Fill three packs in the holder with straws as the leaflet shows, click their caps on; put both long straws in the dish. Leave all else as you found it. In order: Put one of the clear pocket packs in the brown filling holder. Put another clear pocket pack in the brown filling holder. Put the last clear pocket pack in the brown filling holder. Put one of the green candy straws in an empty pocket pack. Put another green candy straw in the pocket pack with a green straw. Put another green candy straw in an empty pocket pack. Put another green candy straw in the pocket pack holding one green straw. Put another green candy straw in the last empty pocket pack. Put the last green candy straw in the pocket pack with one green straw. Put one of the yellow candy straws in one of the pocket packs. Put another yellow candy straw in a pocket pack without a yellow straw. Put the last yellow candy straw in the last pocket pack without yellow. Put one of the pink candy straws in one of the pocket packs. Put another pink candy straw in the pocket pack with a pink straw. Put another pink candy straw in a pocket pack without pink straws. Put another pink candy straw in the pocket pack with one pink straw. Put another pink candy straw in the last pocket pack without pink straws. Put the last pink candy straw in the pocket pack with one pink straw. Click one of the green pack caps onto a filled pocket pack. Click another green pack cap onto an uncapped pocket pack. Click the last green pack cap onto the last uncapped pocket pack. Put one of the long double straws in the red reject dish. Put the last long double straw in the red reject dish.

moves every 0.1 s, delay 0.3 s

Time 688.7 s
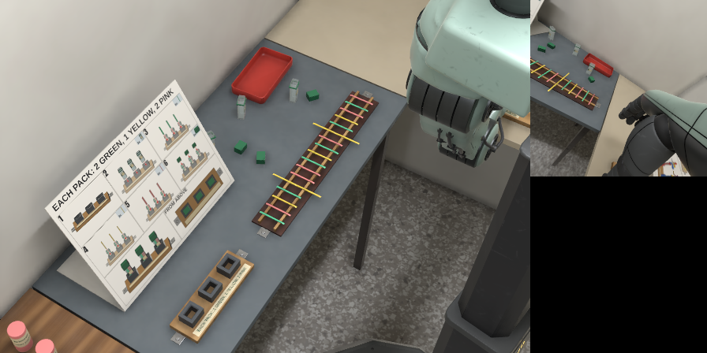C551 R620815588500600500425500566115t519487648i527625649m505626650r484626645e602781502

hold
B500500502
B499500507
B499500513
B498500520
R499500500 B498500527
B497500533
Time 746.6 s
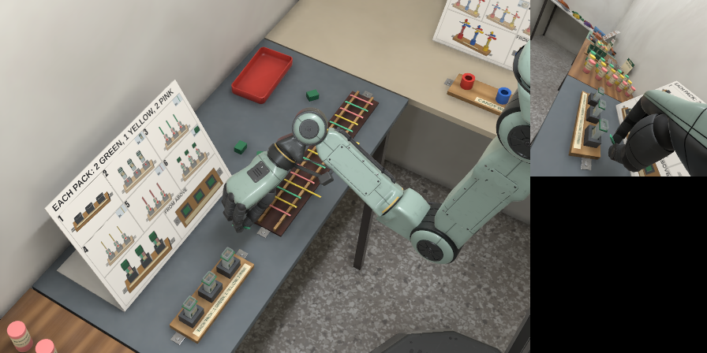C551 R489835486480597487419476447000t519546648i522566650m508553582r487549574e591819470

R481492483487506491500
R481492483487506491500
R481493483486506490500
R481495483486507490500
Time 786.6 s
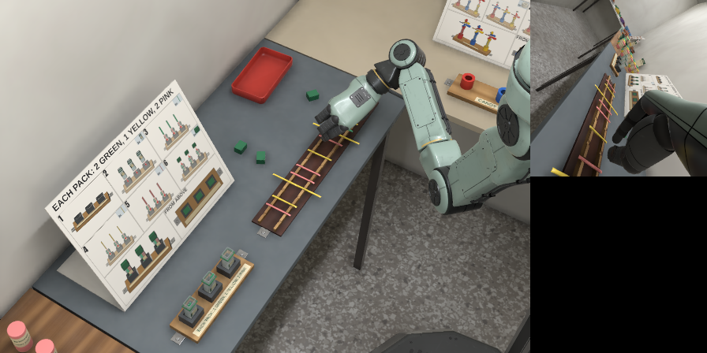C551 R543845564454586520437484424000t519543648i522569650m508553590r487548580e602814495

R510509513506499502500
R504505505
hold
R500500500500500500500
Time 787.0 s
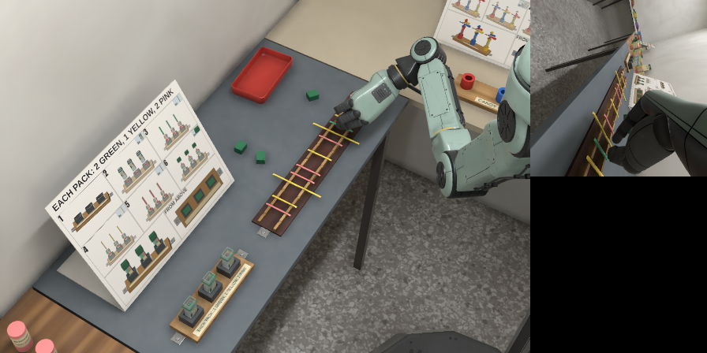C551 R552850577444577530444490418000t519543648i522569650m508553590r487548580e606810502

hold
hold
R500505499
R500511499
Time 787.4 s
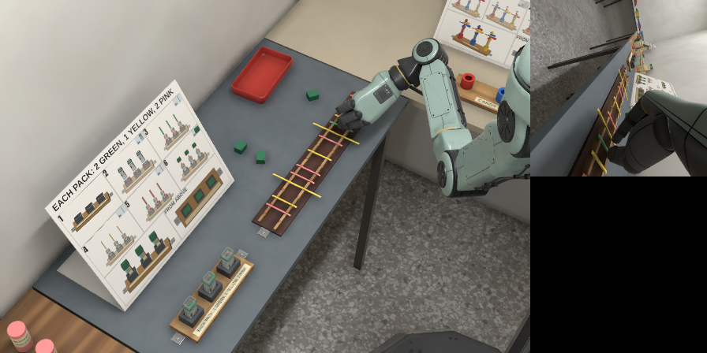C551 R553851578443576531444491418000t519543648i522569650m508553590r487548580e607810503

R500512499
R500510500t500501500i500498500
R500507500t500502500i500497499
R500503500t501504499i501495498m500500497r500501497
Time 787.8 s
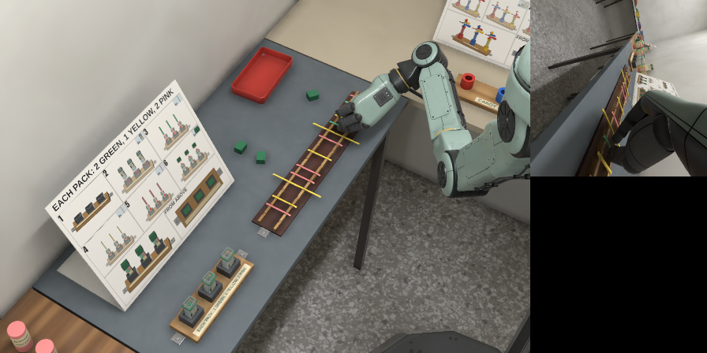C551 R553854578443576530444491418000t519543648i522569650m508553590r487548580e607810503

Rt501501500i500501500m499500500r500501500
Rt501502500i500498500m500500499r500500499
Rm500500498r500500498
Rt502502499m501500496r500500496
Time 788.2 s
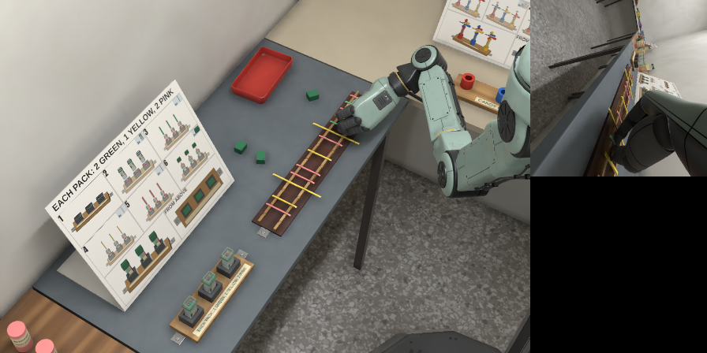C551 R553856578443576531444491418000t518544648i522566649m508553588r487549578e607810503

Ri501497499m500500496
Rt501502499
Rt501503500m500500498r500501499
Ri500497499r500501499
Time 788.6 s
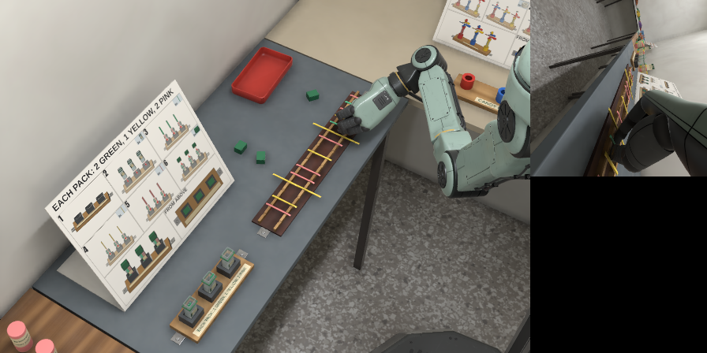C551 R553856578443576531444491418000t519545648i522566650m508553585r487549575e607810503

hold
Rm500500499r500500499
R500501500
hold
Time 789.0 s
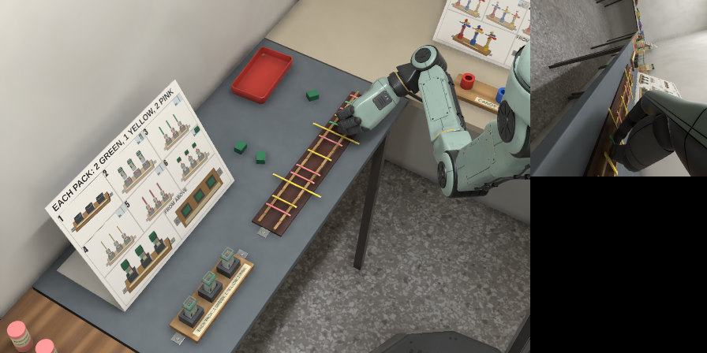C551 R553856578443576531444491418000t518546648i522565650m508553583r487550574e607810503

R500500500
R500494500498500501500
R501488501496500502500
R501485502496500503500
R500486501496500503500
R500491500
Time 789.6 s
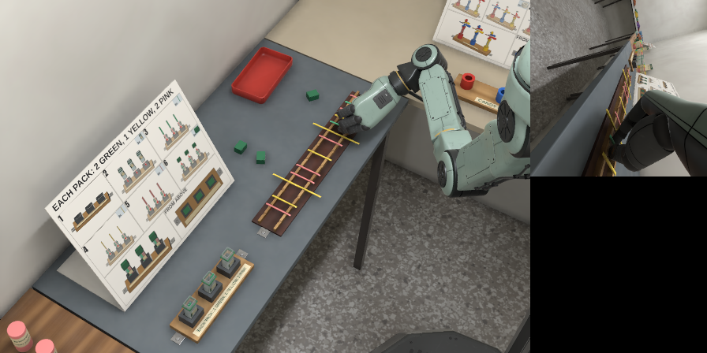C551 R553854578442576529444488418000t519545648i522565650m508553582r487550573e607810504

hold
hold
hold
R496498496498500499500
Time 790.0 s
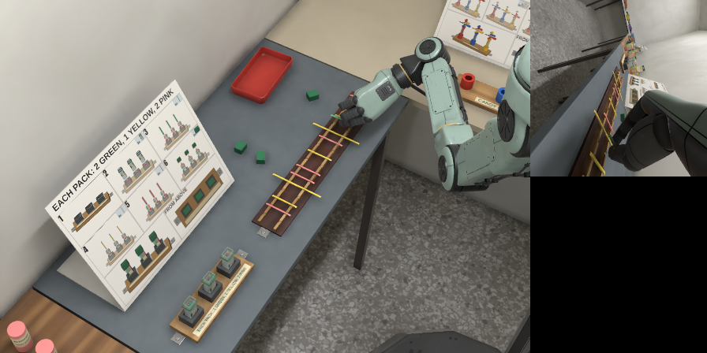C551 R553850578440576526444484419000t519545648i522565650m508553582r487550573e608809505

R492496491496501497500
R485494483493503494500
R479491475490505492500
R474489470488505491500
R472488468487505491500
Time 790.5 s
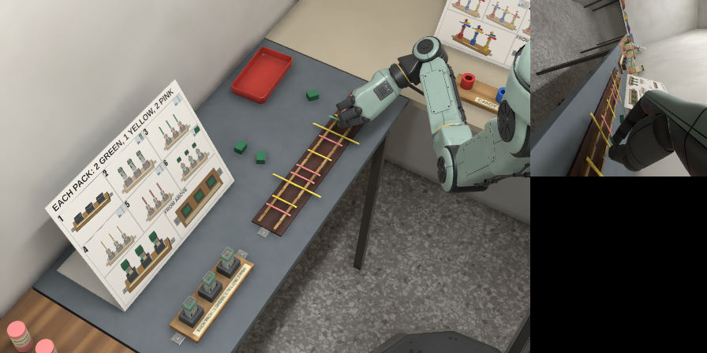C551 R551849575443579523442482420000t519545648i522565650m508553582r487550573e606810503

R472488468487506490500
R472489468487506490500
R472489468486506490500
R472490468486506490500
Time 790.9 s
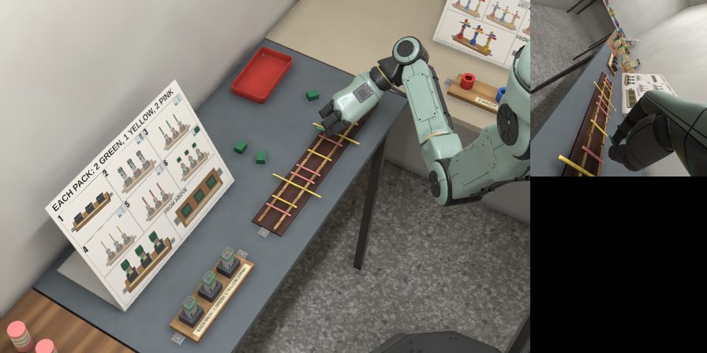C551 R541845563455588514434478428000t519545648i522565650m508553582r487550573e602812498

R471490468486506490500
R471491468487506491500
R471491468487506491500
R472491467486506490500
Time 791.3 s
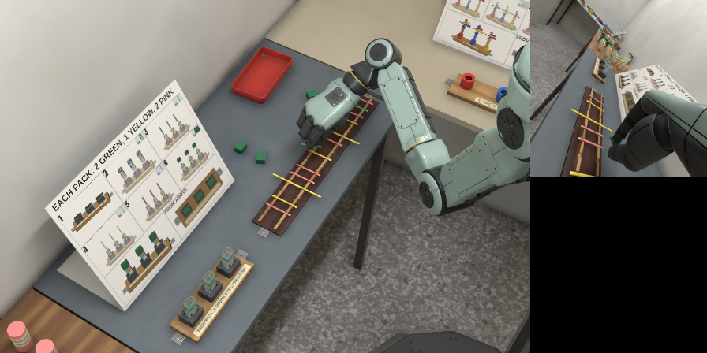C551 R529840548471596499424476439000t519545648i522565650m508553582r487550573e596813494

R472491468486506490500
R472491469486506490500
R472492469487506490500
R472492469487506491500
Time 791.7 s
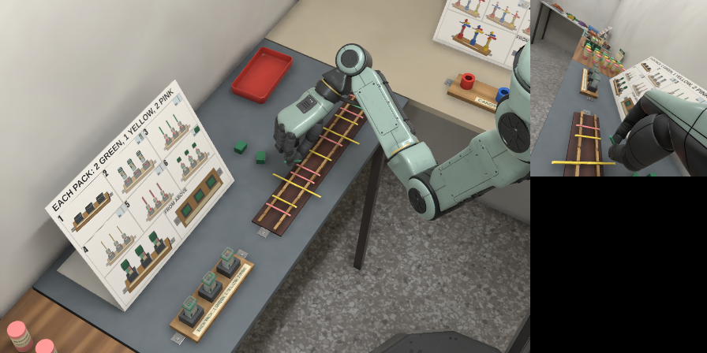C551 R517836533486597481415478452000t519545648i522565650m508553582r487550573e590813492

R472492468486507491500
R472493468486507490500
R472494468487506490500
R472494468487506490500
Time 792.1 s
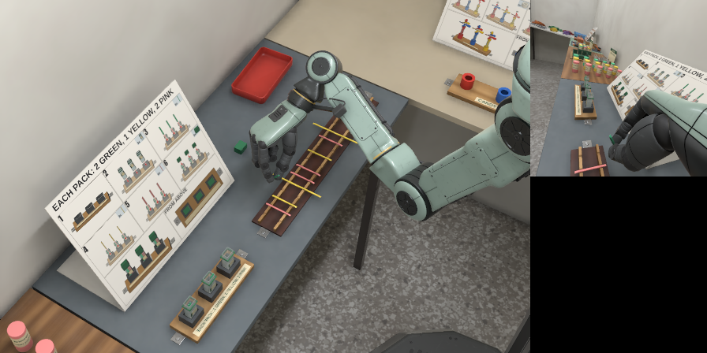C551 R504832516500592460408485465000t519545648i522565650m508553582r487550573e582811491

R472494468487507490500
R473494469487507491500
R475495470488506492500
R478496474489505492500
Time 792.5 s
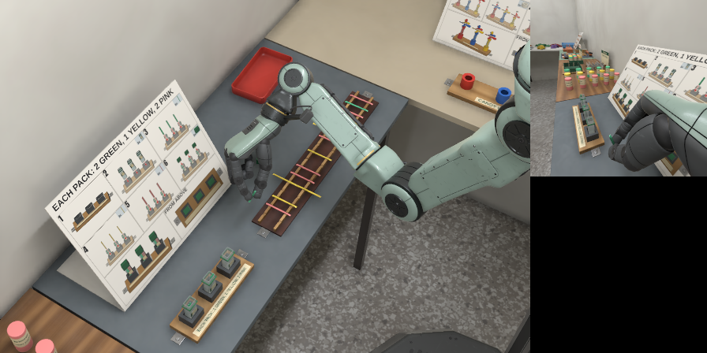C551 R493829503509582444403494475000t519545648i522565650m508553582r487550573e576810490

R484497481492504494500
R490498489495503497500t500502499
R496499495
hold
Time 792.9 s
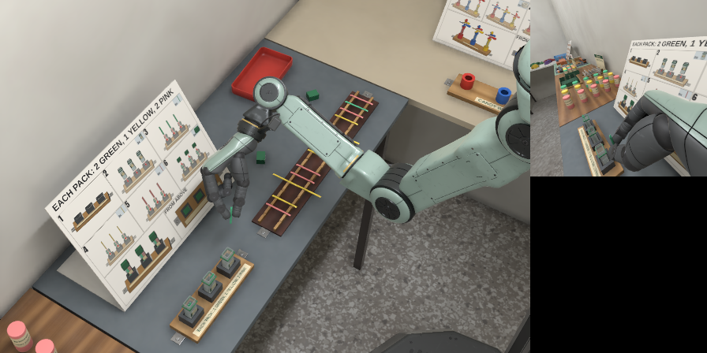C551 R482826489515569429401504483000t519545648i522565650m508553582r487550573e570808488

hold
R500500500
R500500498
R501501494
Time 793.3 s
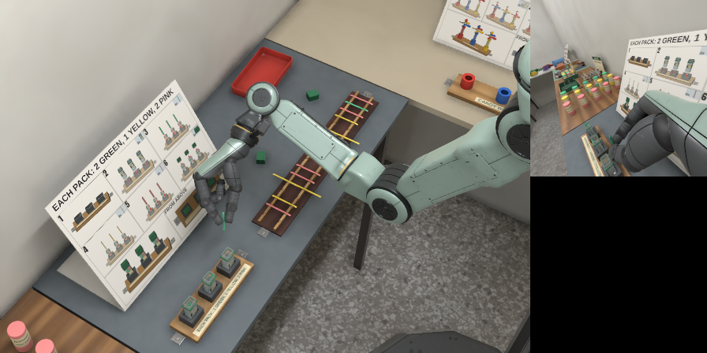C551 R480826486515565426401506486000t518545648i522565650m508553582r487550573e569808487

R502502488
R503503481
R504506476
R503511482499500500500
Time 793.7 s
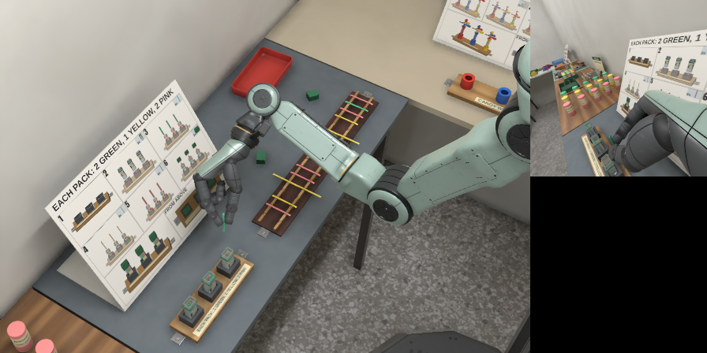C551 R480826485515565426401506486000t518545648i522565650m508553582r487550573e570808486

R502514492
R501515498
R500516500
R500514500
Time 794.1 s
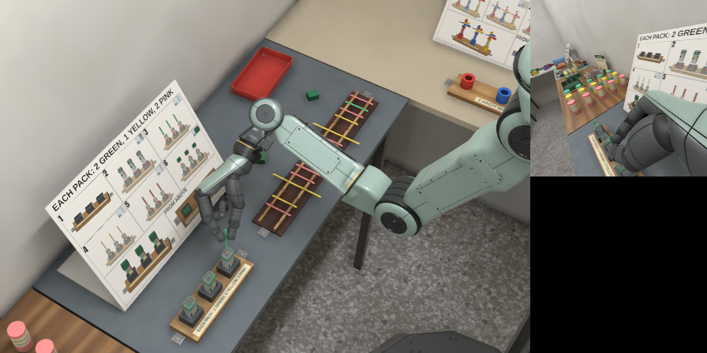C551 R481830476515565425401506486000t518545648i522565650m508553582r487550573e574811481

R500511500
R500507500t500501500i500499500
Rt500499500i500501500
R500501500
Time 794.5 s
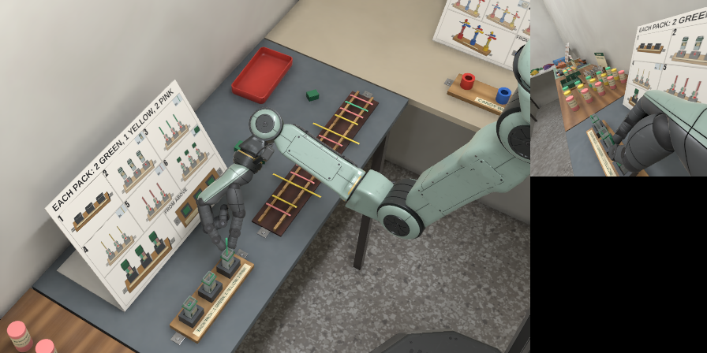C551 R481835476515564425401506486000t518545648i522565650m508553582r487550573e574812480

Rt500499500i500501500
Rt500499500i500502500
Rt500497500i499503500
Ri499504500m500500502r500500502
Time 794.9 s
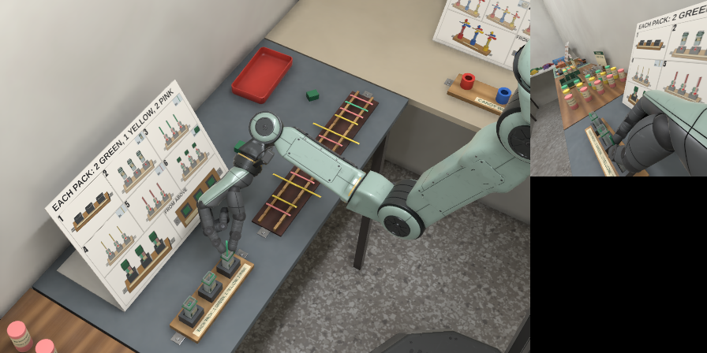C551 R481837476515565425401506486000t518544648i522566650m508553582r487550573e575812480

Rt501498500m500499504r500499504
Ri500503500m500499504r500499505
Rm500500504
Rr500500502
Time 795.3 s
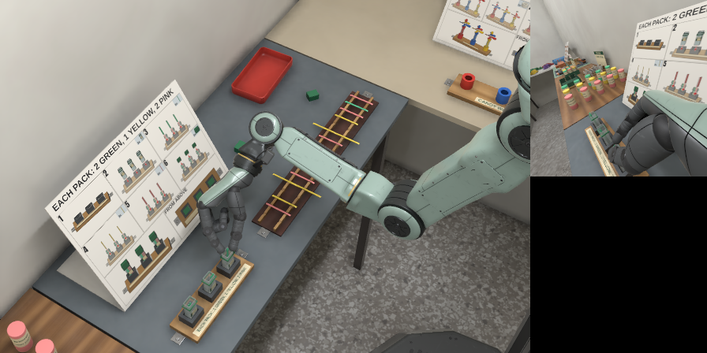C551 R481837476515565425401506486000t518542648i522569650m508553583r487550574e575812480

Rm500501502
R500499501r500500501
R502494502501500501500m500500501
R505489506502499502500
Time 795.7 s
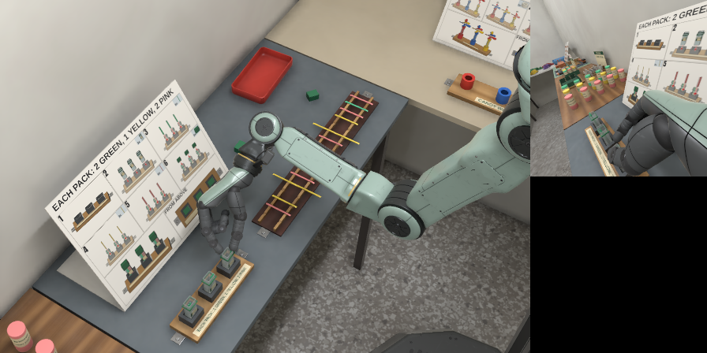C551 R481837476515565425401506486002t519541648i522572650m508552588r487549579e575812480

R513492518506497504500i499501500
R522497532510495507500t501503500i500498500m500500498r500500498
R528501540512494509500t501500500i500500501m499500500r500500501
R531502543513493510500t500499500m500500501r500500501
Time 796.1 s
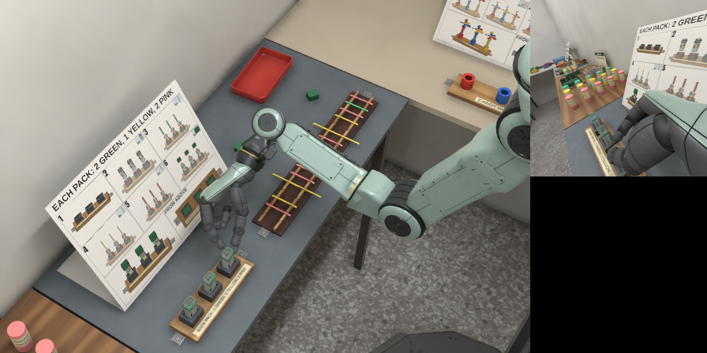C551 R483834478514567427401504485002t519541648i522572650m508553589r487549580e575812480

R532502542514492510500t500503499i500497499m500500499r500500499
R532503542514492509500t500500501i500498500m500500501r500500499
R532503543514493509500t500499500i500498499m500500501
R532504544514493510500t500501500i500496499m500500498r500500499
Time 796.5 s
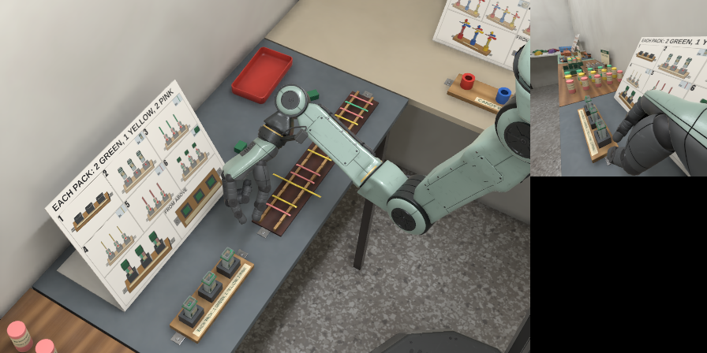C551 R495835496509581442403493476001t520541648i521572651m508552589r487548580e580813484

R532505544514493510500t500501500i500499500m500501500r500500501
R533505544515492509500t500503500i500498500m500500498r500500499
R532505543515492509500m500500497r500500497
R532505543514493509500t500499500i500502500m500499501r500500501
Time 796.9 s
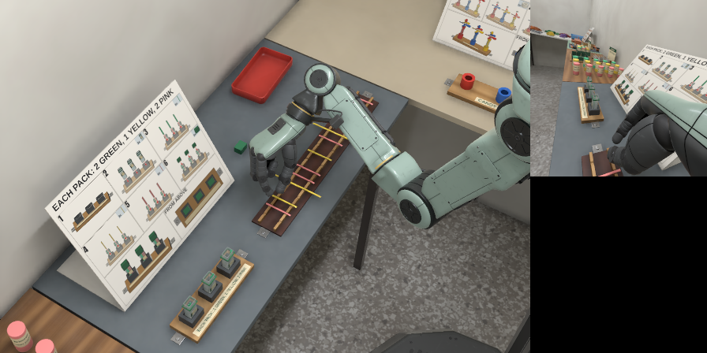C551 R509837516500592462408485464000t520543648i522567649m508553588r487549578e586813488

R532505543514493509500m500500502
R532506543514493510500
R533506544515493510500m500500501
R533506544515493509500
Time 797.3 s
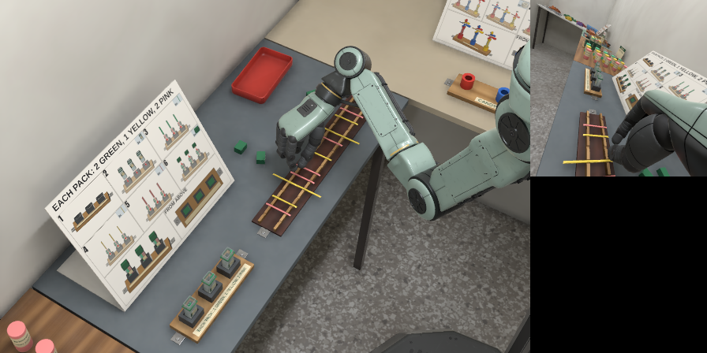C551 R523840536488598482415481451000t520544648i522568650m508552588r487548578e591813492

R532507543515493509500
R532508543514493509500
R533508544514493509500
R533508544515493510500
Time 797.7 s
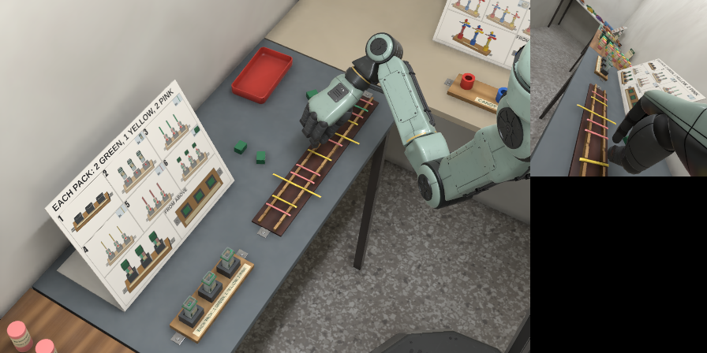C551 R536842556474597501424480438000t520543648i522569650m508552589r487548580e597812498

R532508543515494510500
R531508542514494509500
R530508541514494508500
R527508537513495507500
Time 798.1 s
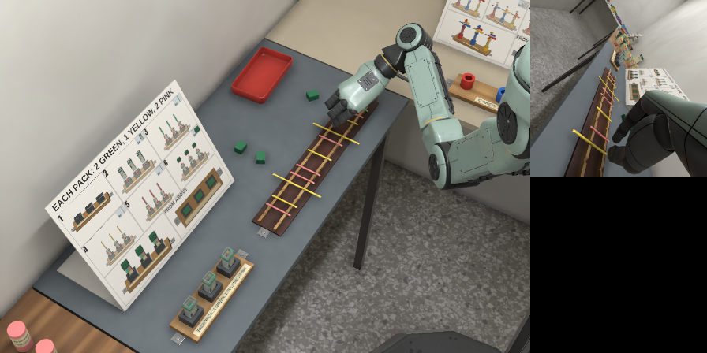C551 R550846576458589517435483426000t520543648i522569650m508552589r487548580e603808507

R519508525509497505500
R510508513505498503500
R504505505
hold
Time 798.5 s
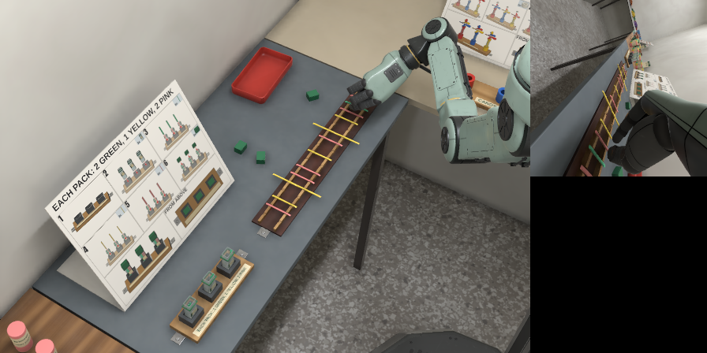C551 R562849593445578529443490418000t520543648i522569650m508552589r487548580e609801518

hold
hold
R500505500
R501511500
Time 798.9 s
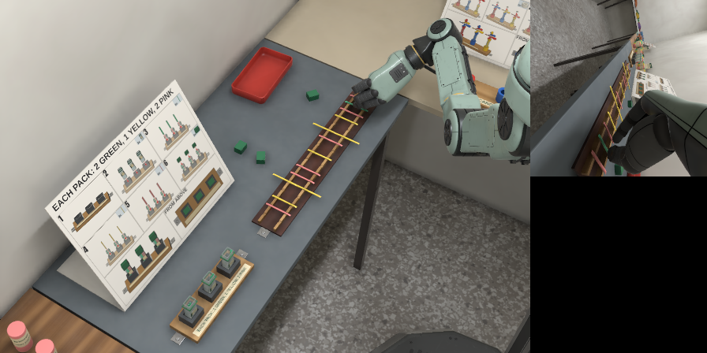C551 R564851596443576530444491417000t520543648i522569650m508552589r487548580e611799521

R501512500
R500510500t500501500
R499507499
Rt500503499i500498499m500500498r500500498
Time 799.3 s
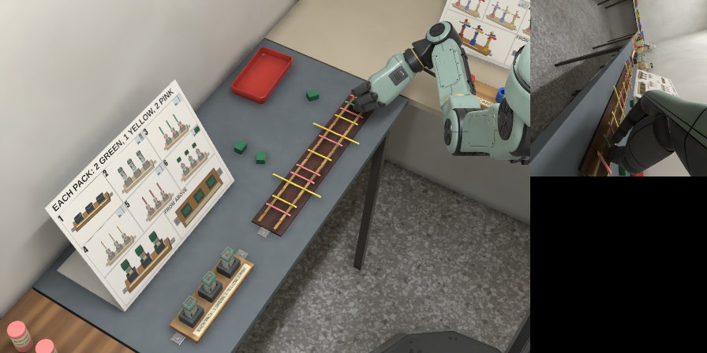C551 R564854596443576530444491417000t520543648i522569650m508552589r487548580e611798521

Rm500500496r500500496
hold
Ri500499500m500500496r500500497
Rm500500497r500501497
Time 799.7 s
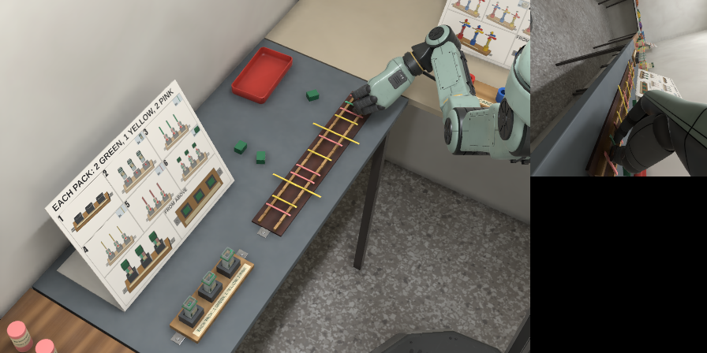C551 R564856596443576531444491418000t519544648i522568649m508552588r487549578e611798521

hold
hold
R500501500m500500499
hold
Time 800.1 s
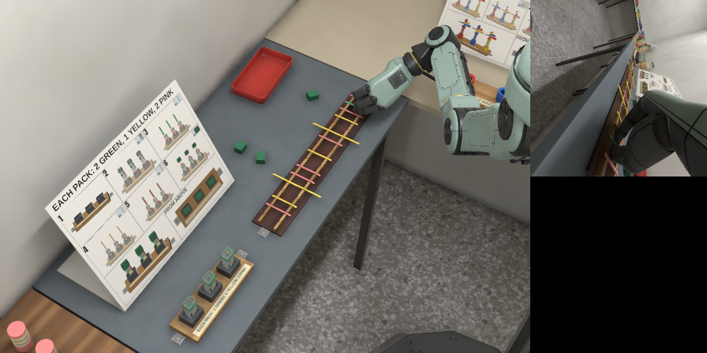C551 R564856596443576531444491418000t519545647i522567649m508553584r487549574e611798521

hold
R500494500498500501500
R501488501496500502500
R501484502496500503500
R501485501496500503500
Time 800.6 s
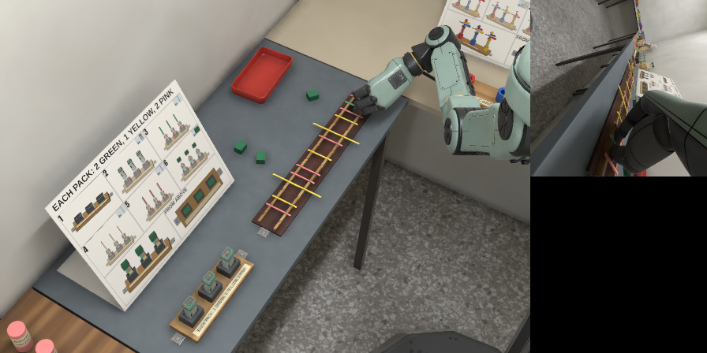C551 R564856596443576531444491417000t518545647i522567649m508553583r487550573e611798521

R500491500
hold
hold
hold
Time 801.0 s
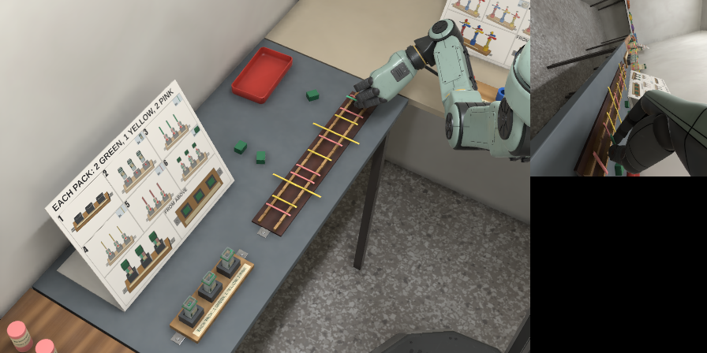C551 R564850596440576526444485418000t519545647i522567649m508553583r487550573e612796524

R496498495498501499500
R491496489496502497500
R483493479493503495500
R476491471490504493500
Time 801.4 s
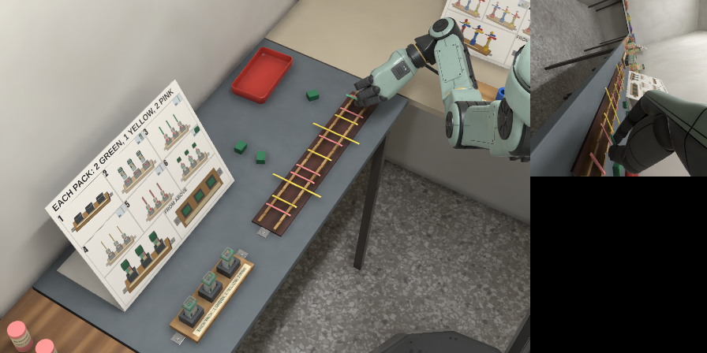C551 R564850596440576526444484419000t519545647i522567649m508553583r487550573e612796524

R471490465488505491500
R468489462487505491500
R467489461486505491500
R468489461486506490500
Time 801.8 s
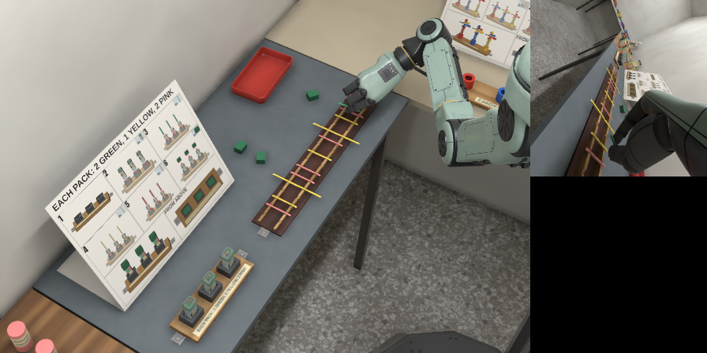C551 R556847585449584519438480424000t519545647i522567649m508553583r487550573e608802517

R468489461486506490500
R467490461486505491500
R467490461486505491500
R467491461486506491500
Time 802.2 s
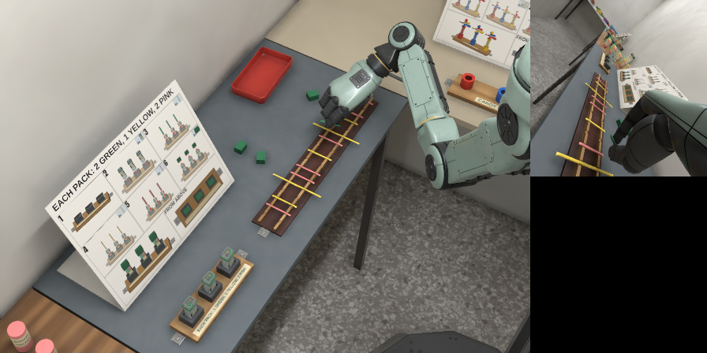C551 R542842567465593505428476435000t519545647i522567649m508553583r487550573e601808507

R468491461486506491500
R468491461486505490500
R468492462486505490500
R468492462487506491500
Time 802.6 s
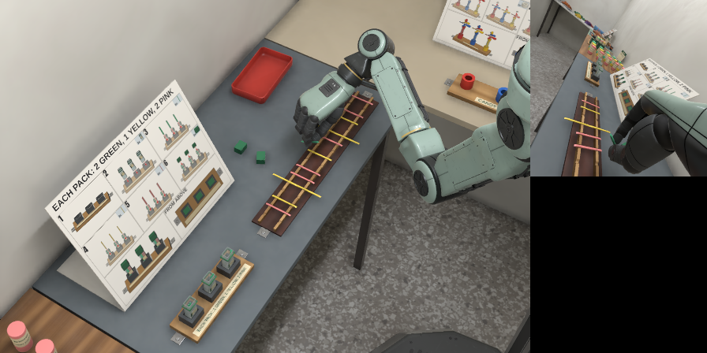C551 R528838549479597488419475447000t519545647i522567649m508553583r487550573e594810500

R468492462487506491500
R468492462486506491500
R468492462486506491500
R468493462486506490500
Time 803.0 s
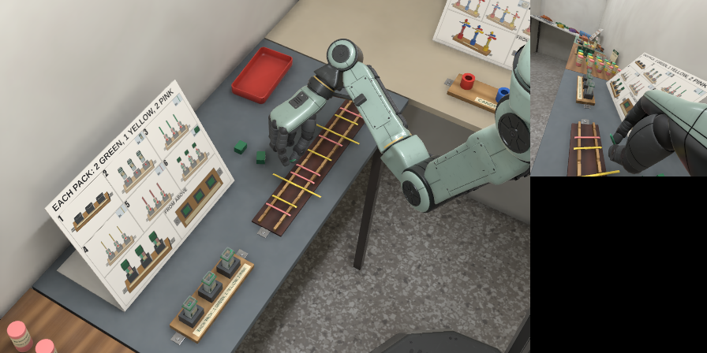C551 R515834531492595469411480459000t519545647i522567649m508553583r487550573e588811496

R468494462486506490500
R468495461487507491500
R468495461487507491500
R469494462487506491500
